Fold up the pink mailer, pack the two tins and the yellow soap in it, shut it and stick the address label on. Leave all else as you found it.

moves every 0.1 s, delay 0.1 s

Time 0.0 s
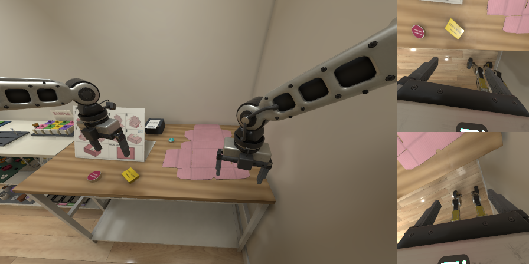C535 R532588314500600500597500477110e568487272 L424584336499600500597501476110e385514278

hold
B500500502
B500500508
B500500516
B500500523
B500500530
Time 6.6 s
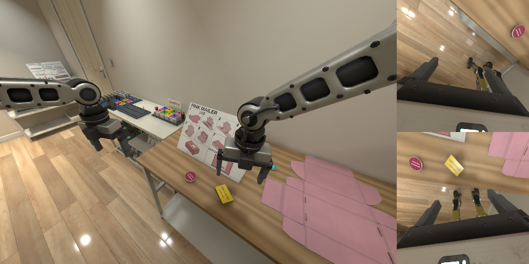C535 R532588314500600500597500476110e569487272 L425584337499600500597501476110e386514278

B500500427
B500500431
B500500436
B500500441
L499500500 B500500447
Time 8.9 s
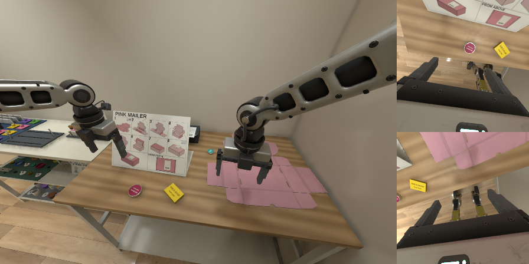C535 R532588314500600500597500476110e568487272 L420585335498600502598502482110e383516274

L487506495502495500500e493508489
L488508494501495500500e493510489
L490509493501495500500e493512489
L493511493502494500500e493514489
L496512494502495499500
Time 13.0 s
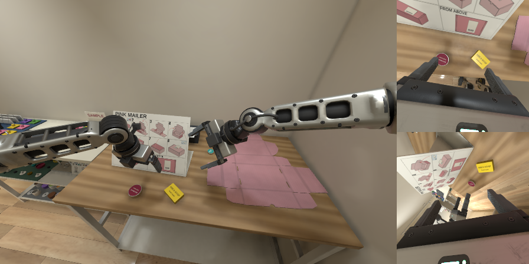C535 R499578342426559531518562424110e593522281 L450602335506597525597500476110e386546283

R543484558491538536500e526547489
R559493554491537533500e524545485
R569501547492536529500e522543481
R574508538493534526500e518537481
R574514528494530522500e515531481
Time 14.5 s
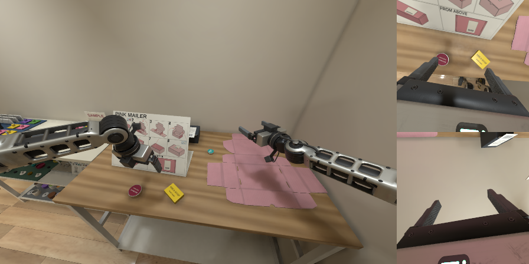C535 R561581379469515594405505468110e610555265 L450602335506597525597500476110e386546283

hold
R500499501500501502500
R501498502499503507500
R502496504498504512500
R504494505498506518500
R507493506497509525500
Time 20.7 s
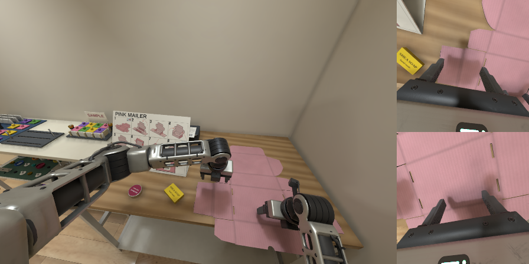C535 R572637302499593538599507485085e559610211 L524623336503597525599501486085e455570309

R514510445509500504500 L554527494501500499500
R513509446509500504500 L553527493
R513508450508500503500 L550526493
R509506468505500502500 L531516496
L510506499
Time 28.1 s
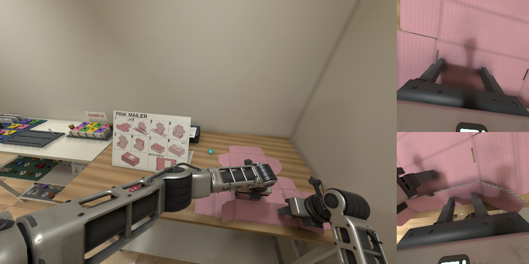C535 R584631307488594531598517487054e575607227 L555643332503596527599500488085e487573296

R527480526495499499500
R530491537494499498500
R527503541494499498500
R526509542495500498500
R526512542496500497500
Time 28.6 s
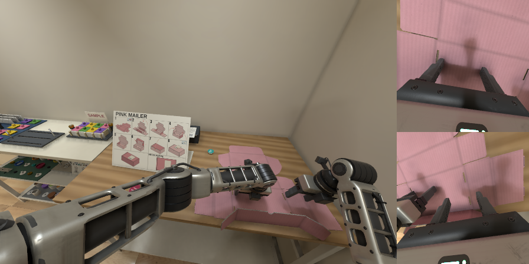C535 R597625323490597521598513487060e585597249 L555643332503596527599500488085e487573296

R524515542497500497500
R522518540497499498500
R517519531497499498500
R512519523498500499500
R510520519499500499500
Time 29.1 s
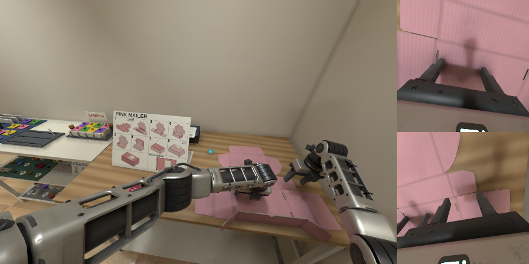C535 R608633342493599514599508487060e588581268 L555643332503596527599500488085e487573296

R509518517499500499500
R505512511499500499500
hold
hold
R501503501
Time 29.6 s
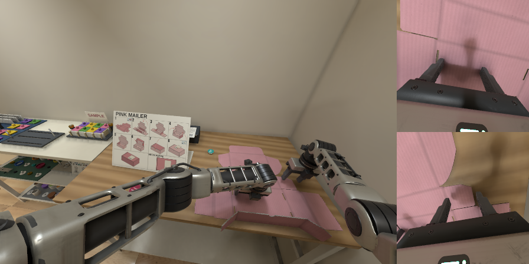C535 R611638348495599513599507487060e587572275 L555643332503596527599500488085e487573296

hold
hold
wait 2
R501503502
R502504502
R502504503
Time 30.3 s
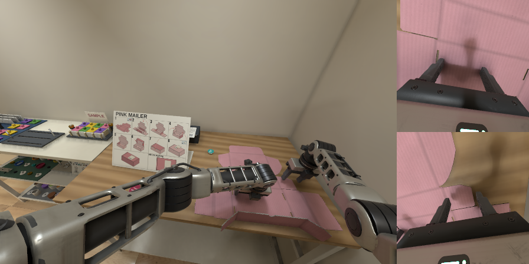C535 R611638348495599513599507487060e587572276 L555643332503596527599500488085e487573296

R501503502
hold
hold
R501503502
R500509501501499500500
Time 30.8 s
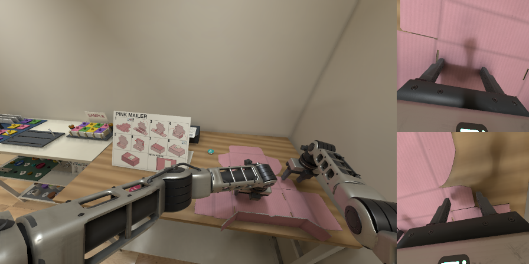C535 R611639348495599513599507487060e587571276 L555643332503596527599500488085e487573296

R499514500503497500500
R499514499
R499510501
R498506502
R498503502
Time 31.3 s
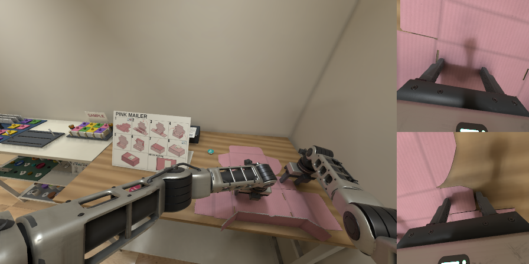C535 R610643348495599516599507490060e586574275 L555643332503596527599500488085e487573296

R496503501
R495503502
R496502502
R495502502
R495500502
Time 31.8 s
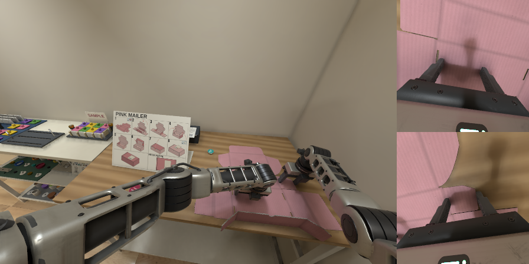C535 R609643348496599516599506490062e585575274 L555643332503596527599500488085e487573296

R495498502
R494495502
R493493502
R492492503
R491491505
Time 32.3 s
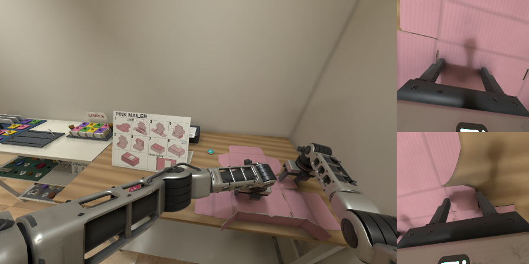C535 R608639348496599515599505490062e585577273 L555643332503596527599500488085e487573296

R489490507
R487490508
R486491509
R486492509
R484493508
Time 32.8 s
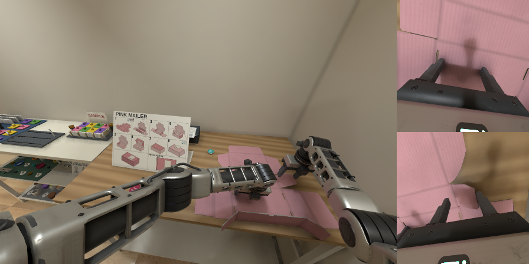C535 R605632350497599515599505489062e584577274 L555643332503596527599500489085e487573296

R483496507
R488495504
R488496503
R487503503
R487509503
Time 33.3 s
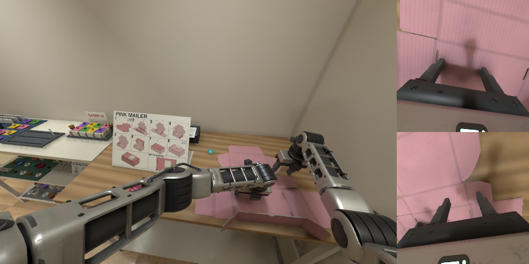C535 R596629352495599516599507490060e581578274 L555643332503596527599500489085e487573296

R491514500
R497517498
R500512499
hold
hold
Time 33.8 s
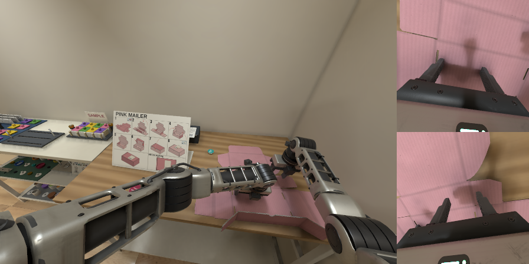C535 R593635351495599516599507490060e580581273 L555643332503596527599500489085e487573296

R505503501499500499460
R509504502498500498460
R510503503498500497460
R510503502499500497469
R510504502499500497500
R509504502498500497500
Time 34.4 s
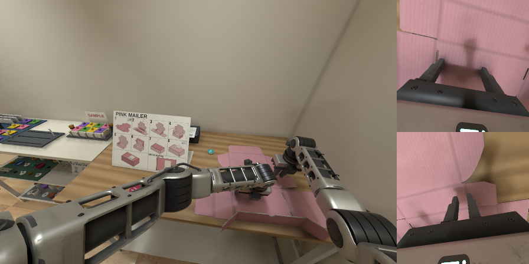C535 R597635351499599513599502490000e580578274 L555643332503596527599500489085e487573296

R505503502
R502502502
hold
hold
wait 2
R514496499501500504540
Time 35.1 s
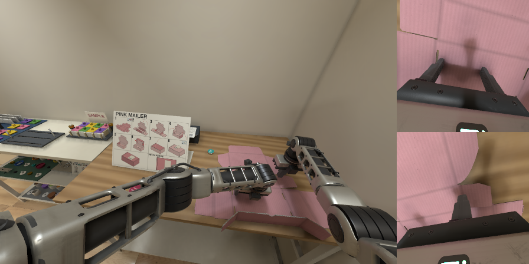C535 R599636351501599512599500490000e581576275 L555643332503596527599500489085e487573296

R526492496503500507540
R529504494503500505540
R524518493501500502529
R515516496
hold
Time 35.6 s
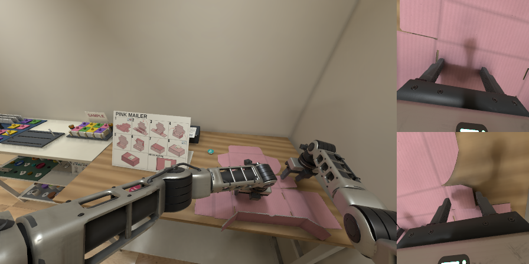C535 R611638348494599516599507490060e587574274 L555643332503596527599500489085e487573296

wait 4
R501502501
hold
hold
R500509501
R499516502499499500500
R499515503
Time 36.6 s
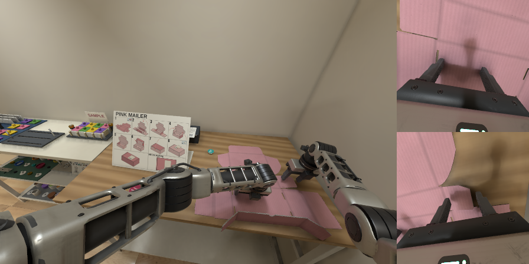C535 R611640348495599515599507490060e587573275 L555643332503596527599500489085e487573296

R499510502
R499506501
R497504502
R496503502
R495502502500500501500
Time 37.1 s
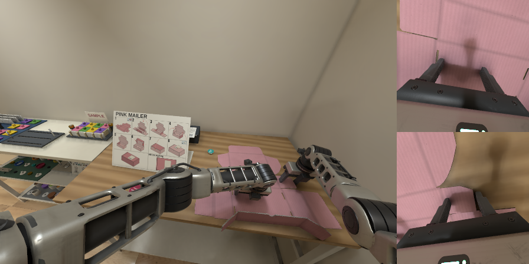C535 R610643349495599515599507491059e586572276 L555643332503596527599500489085e487573296

R496502501
R496502501
R496500501
R496499501
R495496501
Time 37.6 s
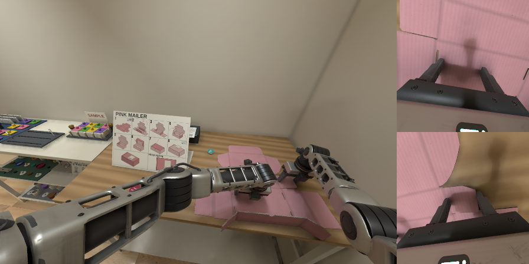C535 R608642349495599515599506491061e585574275 L555643332503596527599500489085e487573296

R494494502
R494492503
R493491504
R492491506
R491490507
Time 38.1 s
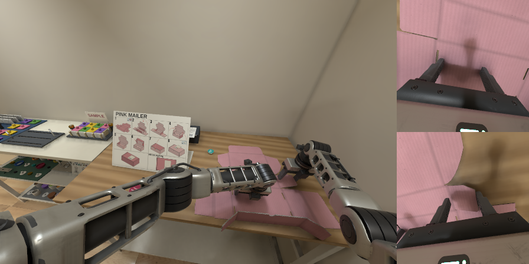C535 R607637349495599515599506490060e585576274 L555643332503596527599500489085e487573296

R490490507
R489491507
R489492506
R488493505
R488495504
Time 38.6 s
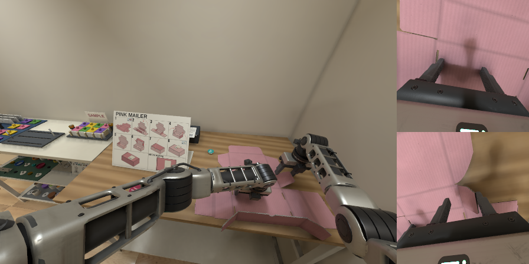C535 R601631351495599515599507490060e583576275 L555643332503596527599500489085e487573296

R487498503
R486503503
R487509502
R491514500
R496517498
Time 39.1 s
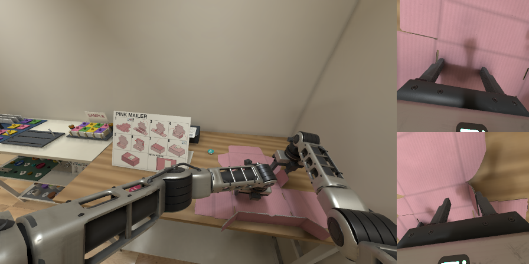C535 R594631352494599515599507491060e580579274 L555643332503596527599500489085e487573296

R499512499
R501505501
hold
hold
R505503502499500499460
R508504502499500497460
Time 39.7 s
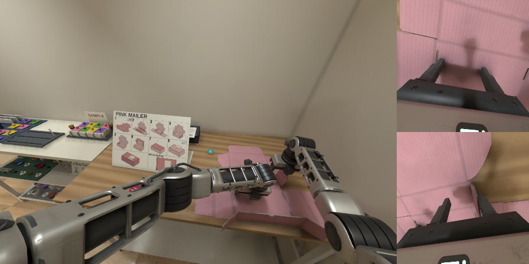C535 R593635351494599515599507491060e579579274 L555643332503596527599500489085e487573296

R510504503499500497460
R509503503498500498479
R509504503498499498500
R501505504499499499500
R502505504
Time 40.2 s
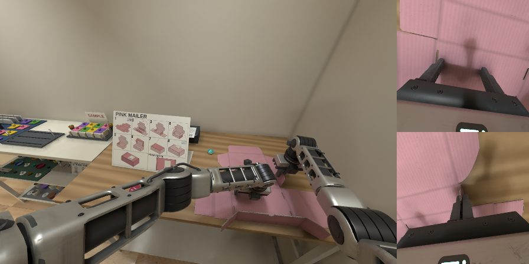C535 R599635352501599513600500491002e581577276 L555643332503596527599500489085e487573296

R502505504499500500500
hold
hold
R501503503506500500504
R501500501513500499500
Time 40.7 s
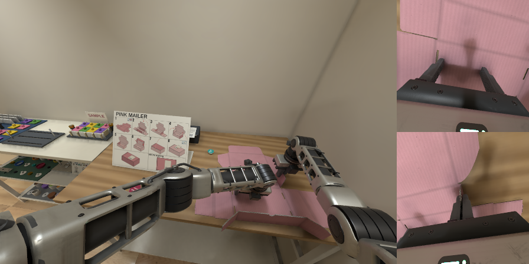C535 R599635351501599515600500491002e581579274 L555643332503596527599500489085e488573296

R500498499518500498500
R500496497519500498500
R500496496519500499500
R500496495519500499500
R500496492517500499500
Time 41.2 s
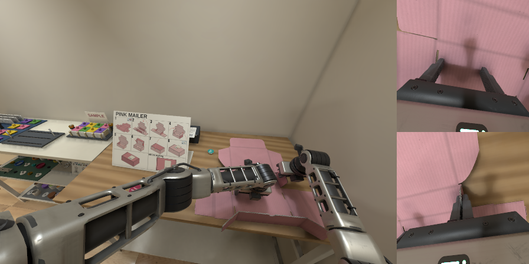C535 R598632348504588546600500491002e581596254 L555643332503596527599500489085e487573296

R500497489513500499500
R499498485
R498499481498500500500
R496501479493499501500
R495504477489498502500
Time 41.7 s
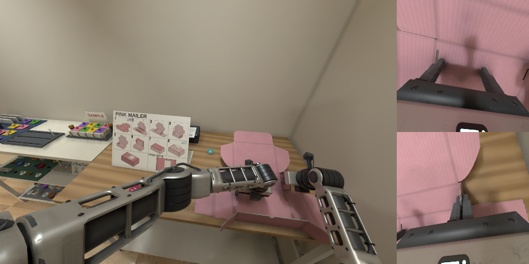C535 R599630340507583556599499489003e580602241 L555643331504597526599500486085e487573296

R494508476487497503500
R494512477487497503504
R494517478487498503500
R495520479486498502500
R495521482488498502500
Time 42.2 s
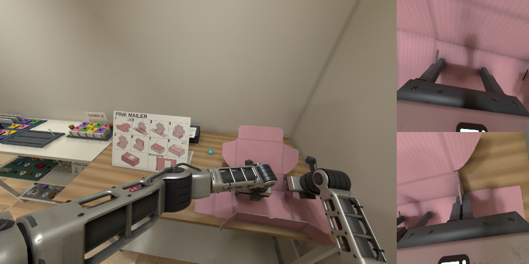C535 R598632331505590542599499489003e582602240 L556643331504596526599500485085e487573296

R496521486491498502500
R497518491
R497514495
hold
hold
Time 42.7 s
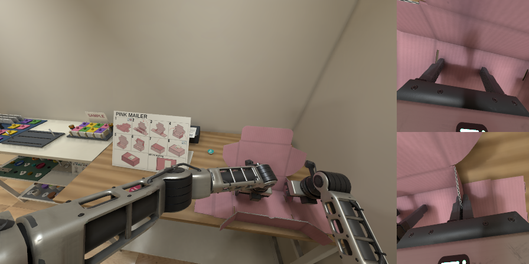C535 R597635328504592538599500490003e582602239 L556643331504596526599500485085e487573296

hold
hold
hold
R497515496501498500500
R497519493505498499500
R496522492505499500500
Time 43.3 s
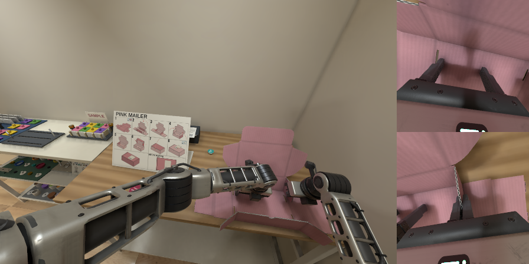C535 R597636327505590543600500490003e582604234 L556643331504596526599500485085e487573296

R496522493504499500500
hold
R497513498497498500500
hold
hold
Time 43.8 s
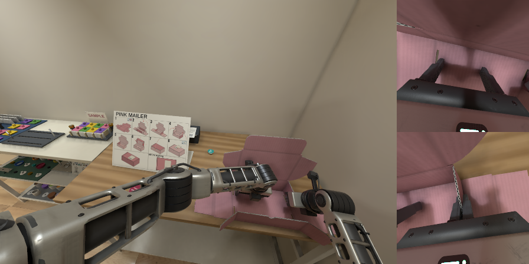C535 R597640325506586550599499490003e580606228 L556643331504596526599500485085e487573296

hold
hold
hold
R499510500498499501490
R500510501499500501500 L496514502
R501511501 L495499500499498500500
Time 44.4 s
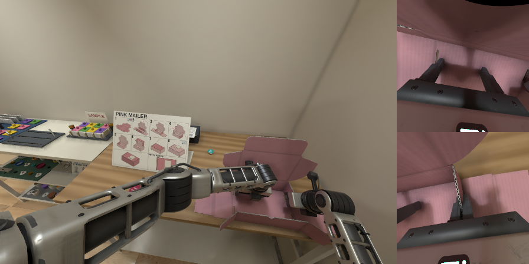C535 R597640325506586551599499490002e580606227 L556643331504596526599500485085e487573296

R500512501 L491484496499499499500e479498515
R500512499497500500500 L478479492500500497500
L463488486499500497500
L454495484499500498500
L453496484499500498500
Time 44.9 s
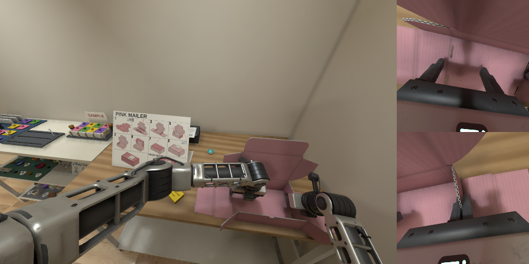C535 R597640325506585553599500490002e579606226 L543636326507596526599497486085e465576304

L468497489
L488500496
L499501500499500500500
hold
hold
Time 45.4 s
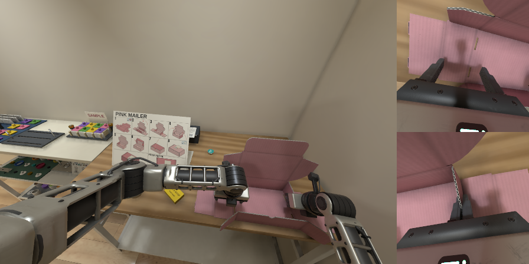C535 R597640325506585553599500490002e579606226 L532635322509596525599495485085e455577305

hold
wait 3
L501502502
hold
hold
L480501494501499499460e478500502
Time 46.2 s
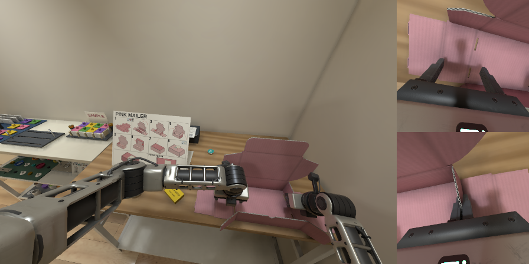C535 R597640325506585553599500490002e579606226 L532635322509596525599495485085e455577305

L460502486502499499460e457502500
L457504476503499499460e456505495
L466506467504499499460e465508491
L477507459504500499472e480511488
L489507455503500500500e495514487
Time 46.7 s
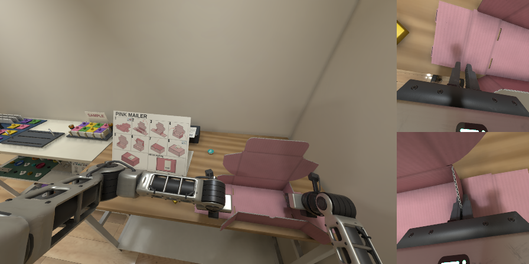C535 R597640325506585553599500490002e579606226 L514636309511595531599493487000e436580302

L506507458e514517488
L521507467e528517490
L530507490500500500500e532509496
L531506513
L516503529
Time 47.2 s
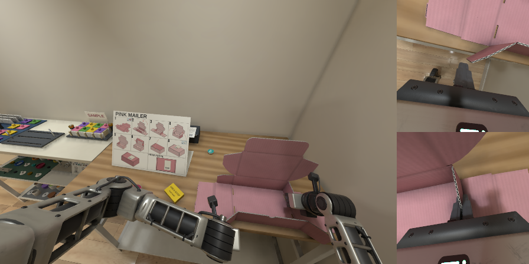C535 R597640325506585553599500490002e579606226 L522640295511594533599493487000e448586298

L501501537498500500500
L499501541495500500500
L506501539491501500500
L516501532488501497500e507488509
L524501524486502494500
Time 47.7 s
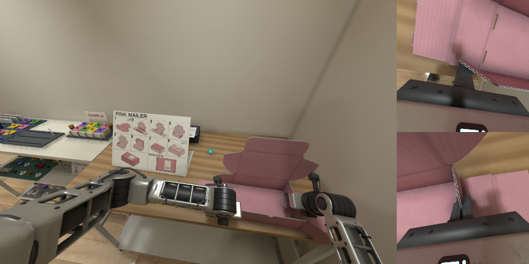C535 R597640325506585553599500490002e579606226 L526641314512597523599491487000e448581303

L529501516484502494500
L531501508483502496500
L533502498485503500500
L533502489488503505500
L527501483492501508500
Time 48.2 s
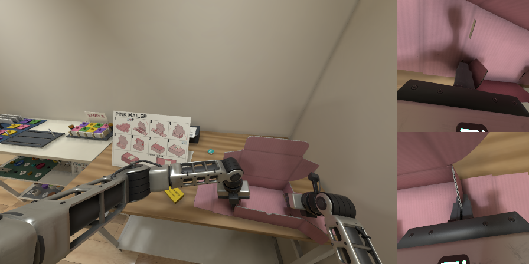C535 R597640325506585553599499490002e579606226 L542641318517598493598483487000e467578302

L519501481496500508500
L509501488498500505500
hold
L500501501
hold
